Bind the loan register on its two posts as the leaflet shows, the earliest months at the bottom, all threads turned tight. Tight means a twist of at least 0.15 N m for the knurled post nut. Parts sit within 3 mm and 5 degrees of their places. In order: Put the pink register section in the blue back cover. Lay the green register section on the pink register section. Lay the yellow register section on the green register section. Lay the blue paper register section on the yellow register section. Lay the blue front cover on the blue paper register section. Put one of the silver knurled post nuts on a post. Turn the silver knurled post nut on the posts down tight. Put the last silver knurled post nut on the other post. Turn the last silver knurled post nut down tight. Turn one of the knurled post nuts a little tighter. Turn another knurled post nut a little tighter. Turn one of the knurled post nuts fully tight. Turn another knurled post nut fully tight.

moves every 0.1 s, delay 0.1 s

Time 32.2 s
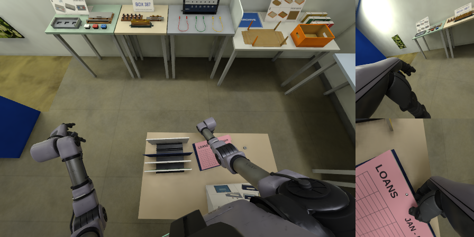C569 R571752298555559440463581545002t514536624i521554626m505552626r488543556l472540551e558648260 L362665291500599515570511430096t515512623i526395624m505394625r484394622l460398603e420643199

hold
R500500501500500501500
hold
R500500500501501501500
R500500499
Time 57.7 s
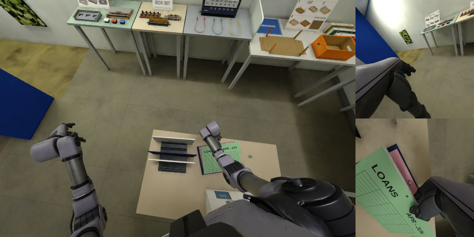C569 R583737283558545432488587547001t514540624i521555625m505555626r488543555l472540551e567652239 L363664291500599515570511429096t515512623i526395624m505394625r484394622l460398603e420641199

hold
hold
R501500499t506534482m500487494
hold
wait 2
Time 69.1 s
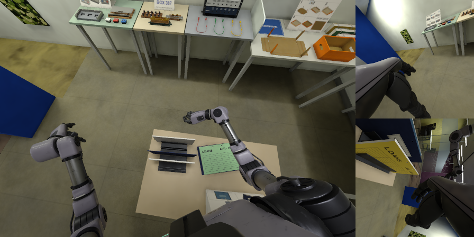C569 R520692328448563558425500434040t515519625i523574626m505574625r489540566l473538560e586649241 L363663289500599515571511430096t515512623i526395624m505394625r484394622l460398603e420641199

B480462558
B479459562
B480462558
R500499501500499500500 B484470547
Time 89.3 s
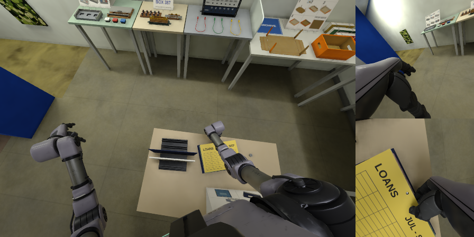C568 R584751290548558434470581550002t515539624i521556626m505555626r488543555l472541551e570651249 L363665292500599515570511429096t515512623i526395624m505394625r484394622l460398603e420643200

Rt508533484i498473486
hold
R500501500502499502500t505521492i499483493m500487493
Rt501504499i500497499m500498499
Rt500499500i500501500m500501500
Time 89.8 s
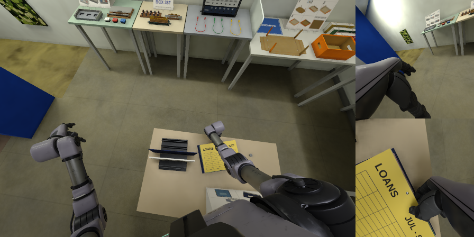C568 R584751290548558434470581550003t515539624i521557626m505556626r488543555l472541551e570651249 L363665292500599515570511429096t515512623i526395624m505394625r484394622l460398603e420643200

hold
Rt500499500m500500499
Rt500499500i500499500m500500499
Rt500496500i500502500m500503499
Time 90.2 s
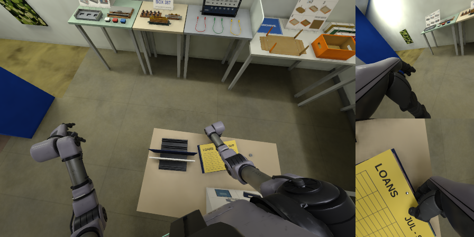C568 R583751290547560435469580551008t515536624i522560626m505558627r488543555l472541551e570652248 L363665292500599515570511429096t515512623i526395624m505394625r484394622l460398603e420643200

Rt500492500i501505499m500508499r500498504l500498503
Rt500487499i501509498m500512498r500497506l500499504
R500500500t500490500i501511498m500514498r500498508l500499504
Rt500495500i501510498m500512499l500499505
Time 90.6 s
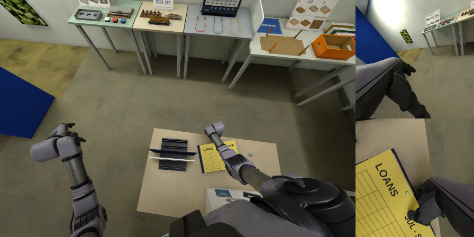C568 R584751290547560436469580551025t515525624i522565624m505566623r489540561l473539555e571652248 L363665292500599515570511429096t515512623i526395624m505394625r484394622l460398603e420643200

Ri501510500m500510501r500500505
Ri501510501m500509502l500499504
Ri501510502m500509503l500499502
R498501500
R498500501i501511503m500510504
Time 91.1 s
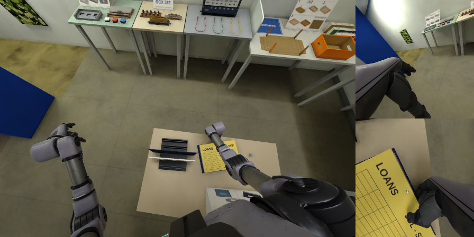C568 R584751290547560436468580551028t515524624i522567623m505568622r489540566l473538559e571652247 L363665292500599515570511429096t515512623i526395624m505394625r484394622l460398603e420643200

R498499502501500500500m500510504
R498499504503501501500i501510503m500509504
R498499505505501501500m500509504
R498498507509500501500i501509502m500508503
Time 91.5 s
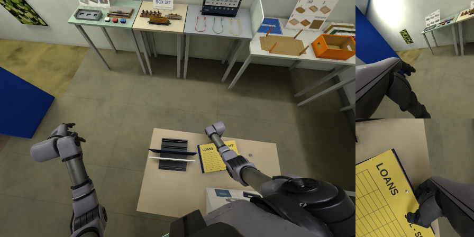C568 R584750291546562437468578554032t515524624i523570625m505573625r489540566l473537559e572652245 L363665292500599515570510429096t515512623i526395624m505394625r484394622l460398603e420643200

R498499504511500501500m500502501
R499499503511500501500i501506501m500493499
R499498502508500501500i500499500m500492498
R500496502502500501500i499493499m500493498
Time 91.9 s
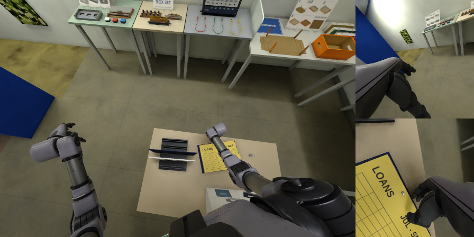C568 R583750293546571447467569564037t515524624i523578627m505574627r489540566l473537559e575653237 L363665292500599515570511429096t515512623i526395624m505394625r484394622l460398603e420643200

R500494501497500500500i499492499
R500490502493500499500
R500488501490500498500
R500488500490500498500
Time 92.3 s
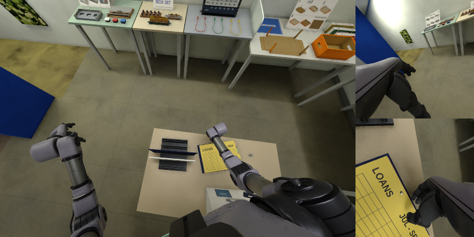C568 R583746293546568443467573560030t515524624i523570626m505569625r489540566l473537559e575653240 L363665292500599515570511429096t515512623i526395624m505394625r484394622l460398603e420643200

R500490501492500499500
R500492500494500499500
R500495501496500500500
R500498500
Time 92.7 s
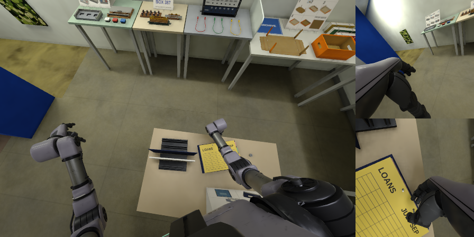C568 R583742293547562437468579553030t515524624i522570626m505569625r489540566l473537559e574652244 L363665292500599515570511429096t515512623i526395624m505394625r484394622l460398603e420643200

R501500500499500500500
hold
hold
R499492499501498501500t500497500i500503499m500503500
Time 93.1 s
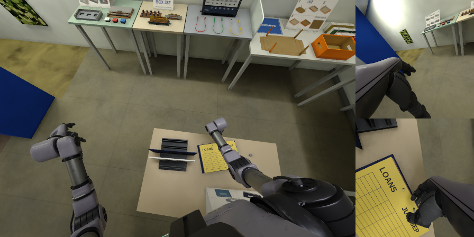C568 R583742293547560436468580551030t515524624i522570626m505569625r489540566l473537559e574652245 L363665292500599515570511429096t515512623i526395624m505394625r484394622l460398603e420643200

R499484497503496502500t500495500i500505499m500505500
R500472493505492504500
R498462492507487506500i500503500
R486457498509481509500
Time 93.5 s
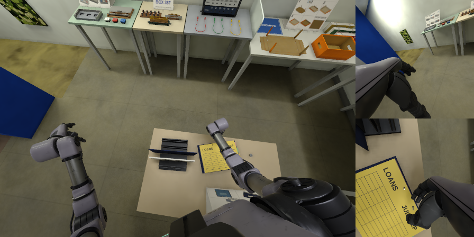C568 R583736292549564441463576553038t515520624i523574625m505574625r489540566l473537559e578653237 L363665292500599515570511429096t515512623i526395624m505394625r484394622l460398603e420643200

R473457507512476511500
R464460514514474512500
R461464517514473513500
R461466518514472513500
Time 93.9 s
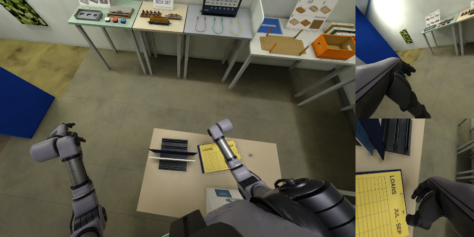C568 R574719295553580470437560548040t515520624i523575625m505574625r489540566l473537559e582652223 L363665292500599515570511429096t515512623i526395624m505394625r484394622l460398603e420643200

R461466519515472513500
R462468518514473513500
R462470519514473514500
R462475520515472514500
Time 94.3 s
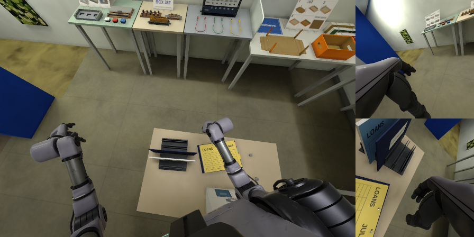C568 R558705304542591507412538528040t515520624i523575625m505574625r489540566l473537559e578653220 L363665292500599515570511429096t515512623i526395624m505394625r484394622l460398603e420643200

R464480519515473514500
R463487520515472514500
R464493521515472514500
R464497520515473513500
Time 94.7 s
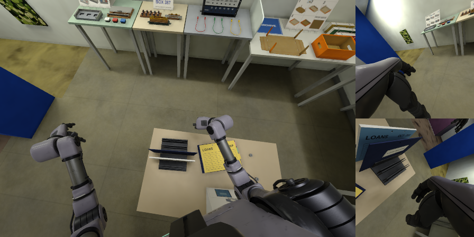C568 R539696315510590542402515492040t515520624i523575625m505574625r489540566l473537559e578653224 L363665292500599515570511429096t515512623i526395624m505394625r484394622l460398603e420643200

R464498521515473514500
R465499521514473514500
R467499521514474513500
R470500519512477511500
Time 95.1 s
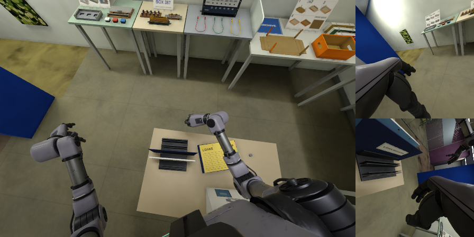C568 R523695324475578557410503456040t515520624i523575625m505574625r489540566l473537559e578653235 L363665292500599515570511429096t515512623i526395624m505394625r484394622l460398603e420643200

R476500515510481509500
R483500512508485507500
R489500508505490505500
R493500504502495503500
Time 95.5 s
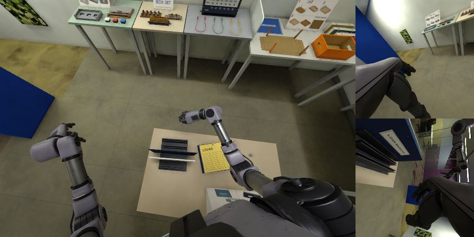C568 R513694330453567558423501436040t515520624i523575625m505574625r489540566l473537559e576652243 L363665292500599515570511429096t515512623i526395624m505394625r484394622l460398603e420643200

hold
hold
hold
B499499501
B493494511
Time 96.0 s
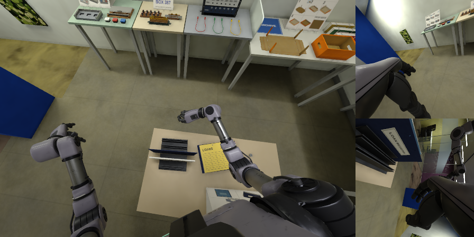C568 R511694331449564557426500433040t515520624i523575625m505574625r489540566l473537559e575652245 L363665292500599515570511429096t515512623i526395624m505394625r484394622l460398603e420643200

B483485527
B472475545
B464468558
B461465563
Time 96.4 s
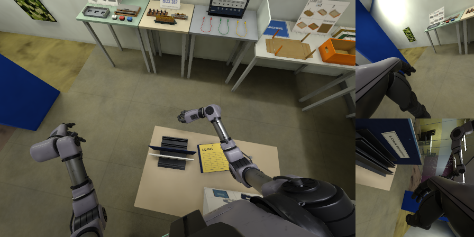C569 R514693330448564556427500432040t515520624i523575625m505574625r489540566l473537559e580651245 L367663288500599515571511431096t515512623i526395624m505394625r484394622l460398603e426641197

B464468558
B472475545
B483485528
B491493514
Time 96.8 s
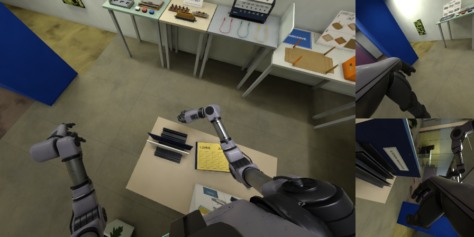C569 R509693331449564557426500433040t515520624i523575625m505574625r489540566l473537559e572651245 L360665292501599515570510429096t515512623i526395624m505394625r484394622l460398603e417642200

B489495516
B478490531
B464482549
B455476560
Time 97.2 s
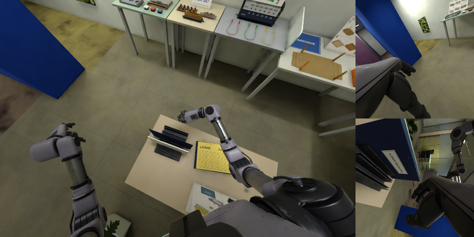C569 R505693331447564556428500431040t515520624i523575625m505574625r489540566l473537559e573651246 L358664288500599515572511431096t515512623i526395624m505394625r484394622l460398603e420642193

B455476561
B460479555
R499499502 B469484543
B483491523
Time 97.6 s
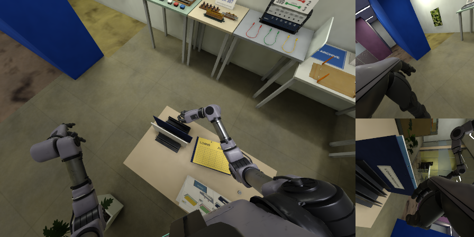C569 R508694328448564556427500431040t515520624i523575625m505574625r489540566l473537559e573652244 L360665286500599515571511431096t515512623i526395624m505394625r484394622l460398603e419643195

B490496513
B484497519
B469494538
B455490554
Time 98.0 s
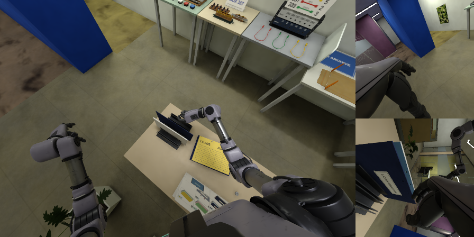C569 R506688328448564556427500431040t515520624i523575625m505574625r489540566l473537559e572646242 L358659285500599515571511431096t515512623i526395624m505394625r484394622l460398603e419637191

B448487562
B449487560
B458490550
B471493535
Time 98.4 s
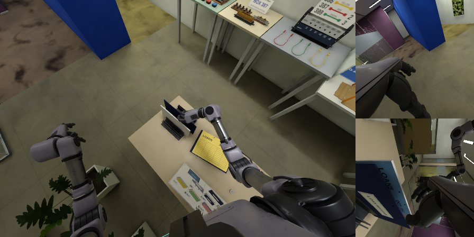C569 R506694328447565555428500431040t515520624i523575625m505574625r489540566l473537559e572652245 L359665285500599515572510431096t515512623i526395624m505394625r484394622l460398603e418643195

hold
hold
hold
hold
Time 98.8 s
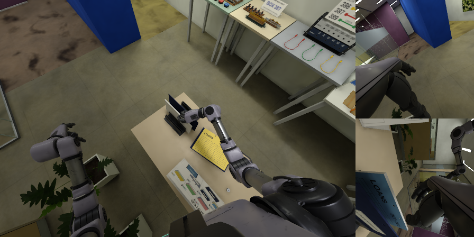C568 R509692333448564556426500432040t515520624i523575625m505574625r489540566l473537559e573649248 L361663293500599516571511430096t515512623i526395624m505394625r484394622l460398603e419640201

hold
hold
hold
R498501502497500498500
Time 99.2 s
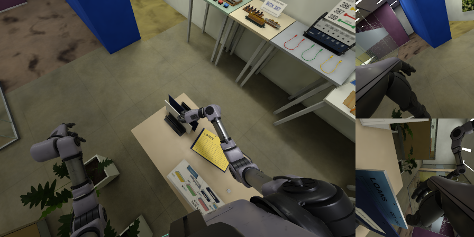C568 R509692333448564556427500432040t515520624i523575625m505574625r489540566l473537559e573650248 L361663292500599515571511430096t515512623i526395624m505394625r484394622l460398603e419640201

R496502504494500495500
R494503507491500491500
R494504507489500490500
R495502505492500493500
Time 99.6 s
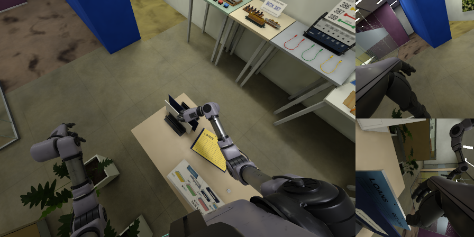C568 R508693334453572551427500432040t515520624i523575625m505574625r489540566l473537559e569649252 L361663292500599515571511430096t515512623i526395624m505394625r484394622l460398603e419640201

hold
hold
hold
hold
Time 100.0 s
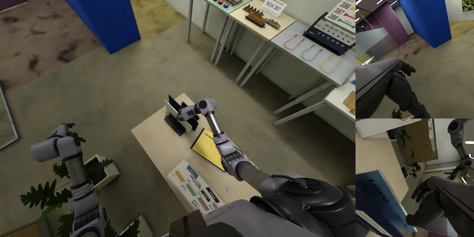C568 R506694335457578546427500432040t515520624i523575625m505574625r489540566l473537559e564648255 L361663292500599515571511430096t515512623i526395624m505394625r484394622l460398603e419640201

hold
hold
R499500500
hold
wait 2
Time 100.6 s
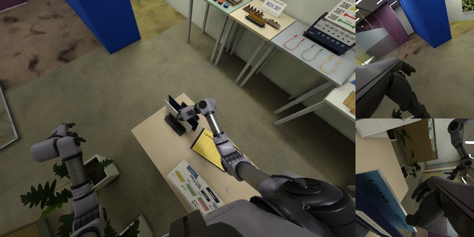C568 R506694335457578546427500432040t515520624i523575625m505574625r489540566l473537559e564648255 L361663292500599515571511430096t515512623i526395624m505394625r484394622l460398603e419640201

R497502504495500495500t500503500i500498500m500497500
R494504507490500491500t500505500i500496500m500495500
R491504510488500489500m500495500
R492505508488500488500t500504500i500496500m500495500
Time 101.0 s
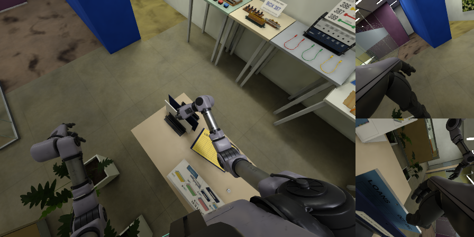C568 R504695337466586537427500432033t515523624i523571625m505570625r489540566l473537559e557646262 L361663292500599515571511430096t515512623i526395624m505394625r484394622l460398603e419640201

R492505508487500488500t500503500i500496500m500495500
R491505509487500489500t500503500m500495500
R492508509488500489500t500503500i500496500m500495500
R492513508490500491500t500503500i500497500m500495500
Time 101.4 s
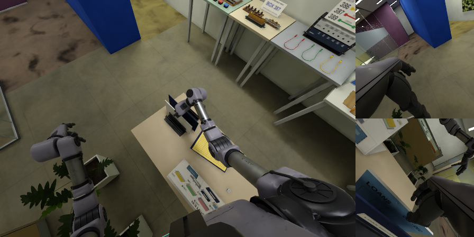C568 R502698340479595522427500432025t515526624i522568625m505565625r489540566l473537559e549641270 L361663292500599515571511430096t515512623i526395624m505394625r484394622l460398603e419640201

R494518506494500494500t500504500i500497500m500495500
R496520505t500504500i500497500m500495500
R498516502t500504500i500496500m500495500
R499511501t500504500m500495500
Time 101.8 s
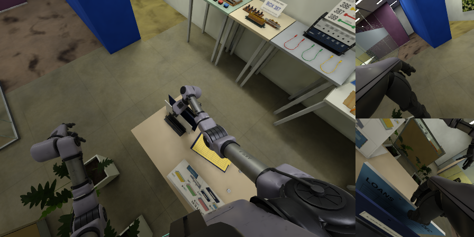C568 R500706342486598515427500432015t515531624i522563625m505558625r489540566l473537559e541632281 L361663292500599515571511430096t515512623i526395624m505394625r484394622l460398603e419641201

R499505501t500504500i500496500m500495500
Rt500504500i500496500m500495500
Rt500504500i500496500m500500499
Rt500504500i500496500m500500499
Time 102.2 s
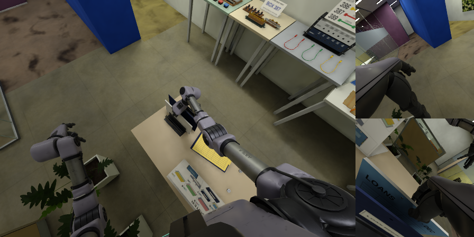C568 R500707342486598515427500432007t515535624i522559625m505555626r489540566l473537559e541631282 L361663292500599515571511430096t515512623i526395624m505394625r484394622l460398603e419640201

Rt500499500i500496500
Ri500496500
Ri500496500
Rt501508498i500497499m500496498
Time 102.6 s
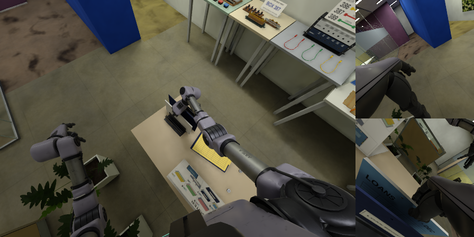C568 R500707342486598515427500432006t515534624i521555625m505556625r489540566l473537559e541631282 L361663292500599515571511430096t515512623i526395624m505394625r484394622l460398603e419640201

Rt503523492i499491496m500490495r500500498l500500498
Rt505535483i499484492m500484491r500500497
R500499500t505536481i499482491m500483490l500500497
R500493500i498481491m500482490r500500497
R500485500r500500497l500500498
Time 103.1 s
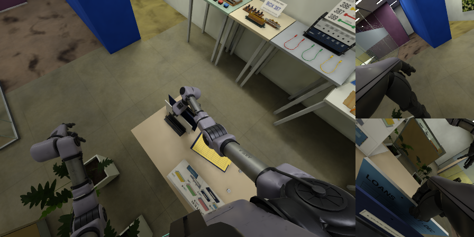C568 R500707342486598515427500432001t515539624i521555625m505555625r489540563l473537557e541632282 L361663292500599515571511430096t515512623i526395624m505394625r484394622l460398603e419640201

R500472501l500500498
R501463499r500500497l500500498
R510463490
R520470478r500501497l500501498
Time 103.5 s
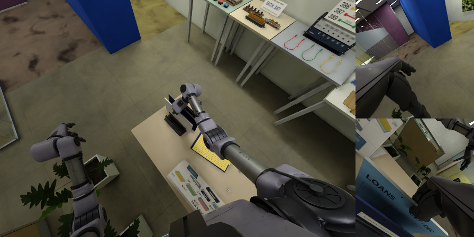C568 R500695342485598516427500432001t515539624i521554625m505555625r489540560l473537555e544637276 L361663292500599515571511430096t515512623i526395624m505394625r484394622l460398603e419640201

R531484466
R536494461
R539500458r500501499l500501498
R539500458
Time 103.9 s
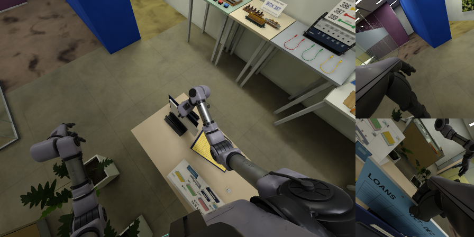C568 R511689330486598516427501432001t515539623i521555625m505554625r488541557l473538553e553644265 L361663292500599515571510430096t515512623i526395624m505394625r484394622l460398603e419640201

R539500458
R538501458m500482489r500501499l500501499
R538501459
R538500459
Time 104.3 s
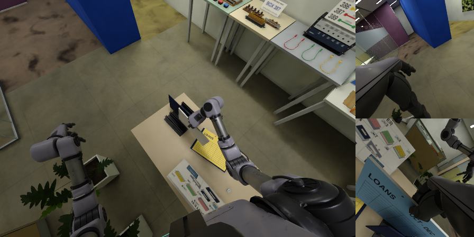C568 R529689311486598516427501432001t515539623i521555625m505554625r488542556l472540551e578649245 L361663292500599515571510430096t515512623i526395624m505394625r484394622l460398603e419640201

R539500459
R538500460
R538500459499500500500
R538500459499502499500
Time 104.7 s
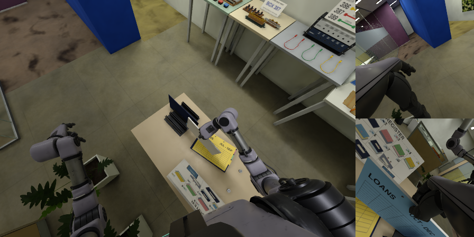C568 R545689294486598516427501432001t515539623i521555625m505554625r488543556l472540551e606641232 L361663292500599515571510430096t515512623i526395624m505394625r484394622l460398603e419640201

R531501465498507498500
R524501472498513496500
R514501481497517495500
R507501489497518495500
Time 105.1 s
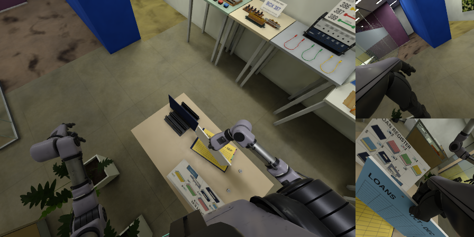C568 R557690281491598515420502439001t515539623i521555625m505554625r488543556l472540551e622628226 L361663292500599515571510430096t515512623i526395624m505394625r484394622l460398603e419640201

R503502494498518495500
R503502494498518494500
R503502494497518494500
R503502494497518494500
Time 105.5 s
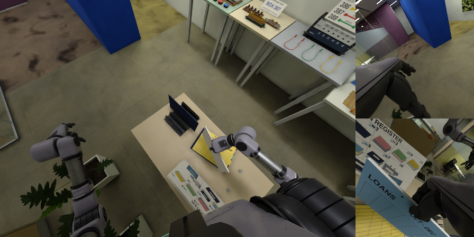C568 R559691277502599512408507462001t515539623i521555625m505554625r488543556l472540551e625625219 L361663292500599515571511430096t515512623i526395624m505394625r484394622l460398603e419640201

R503502494498518494500
R503502493498518494500
R503502494498518494500
R503502495497518494500
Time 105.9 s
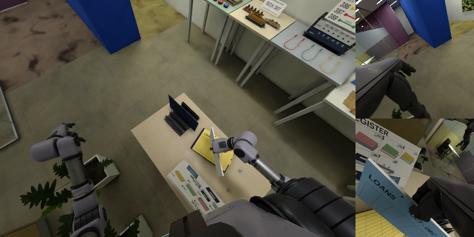C568 R561692274514599506402515490001t515539624i521555625m505554625r488543556l472540551e619627209 L361663292500599515571511430096t515512623i526395624m505394625r484394622l460398603e419640201

R503502494497518494500
R503502494497518494500
R503502495498518494500
R504502495498518494500
